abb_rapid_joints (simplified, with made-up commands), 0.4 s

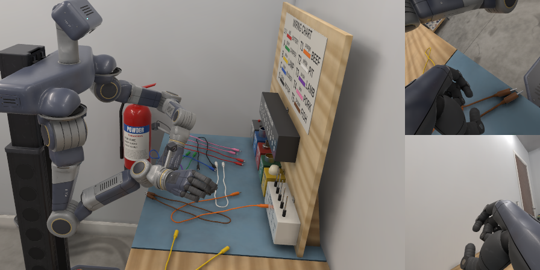R joints 50 0 -53 122 114 41 -87, 516 -301 235, 93 -16 -32, 11 -71 69, 11, tips 17 28 106, 18 66 108, 6 43 75, -10 40 66, -22 39 59. L joints 31 69 -87 103 95 -70 -43, 344 -12 69, 0 1 -100, 34 94 0, 10, tips 18 -29 106, 18 -64 108, 6 -43 74, -10 -40 66, -21 -39 60. Torso joints 559. Base. Camera 468 -1156 786, 0 91 -41, 100 3 7
T_ROB_R: MoveAbsJ [49.5,-0.3,-52.6,121.9,114.4,41.1,-87.3], v10, fine, tool0;
T_ROB_R: g_MoveTo 11.3;
T_ROB_R: Set_thumb [17.5,28.3,106.2];
T_ROB_R: Set_index [17.7,65.9,107.8];
T_ROB_R: Set_middle [6.0,43.2,74.5];
T_ROB_R: Set_ring [-9.9,40.1,66.0];
T_ROB_R: Set_little [-21.7,39.2,59.2];
T_ROB_L: MoveAbsJ [31.3,69.4,-86.8,102.8,94.8,-69.6,-43.2], v10, fine, tool0;
T_ROB_L: g_MoveTo 9.7;
T_ROB_L: Set_thumb [17.6,-29.0,106.0];
T_ROB_L: Set_index [18.0,-64.2,107.8];
T_ROB_L: Set_middle [6.4,-43.3,74.1];
T_ROB_L: Set_ring [-10.0,-40.2,66.2];
T_ROB_L: Set_little [-21.4,-39.4,59.6];
Set_torso [558.6];
Set_base [0.0,0.0,0.0];

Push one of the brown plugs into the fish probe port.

T_ROB_R: MoveAbsJ [49.4,-0.2,-52.6,121.8,114.1,41.3,-87.1], v10, fine, tool0;
T_ROB_R: g_MoveTo 11.0;
T_ROB_R: Set_thumb [17.5,28.1,106.2];
T_ROB_R: Set_index [17.6,65.9,107.7];
T_ROB_R: Set_middle [5.8,43.7,75.1];
T_ROB_R: Set_ring [-10.0,40.1,65.8];
T_ROB_R: Set_little [-21.2,39.2,58.7];
T_ROB_L: MoveAbsJ [31.9,68.5,-87.6,103.2,93.8,-69.0,-42.9], v20, fine, tool0;
T_ROB_L: g_MoveTo 9.3;
T_ROB_L: Set_thumb [17.6,-29.1,106.0];
T_ROB_L: Set_index [17.8,-63.8,107.2];
T_ROB_L: Set_middle [5.7,-43.4,74.2];
T_ROB_L: Set_ring [-10.0,-40.1,66.3];
T_ROB_L: Set_little [-21.2,-39.5,59.6];
Set_base [0.0,-0.1,0.0];
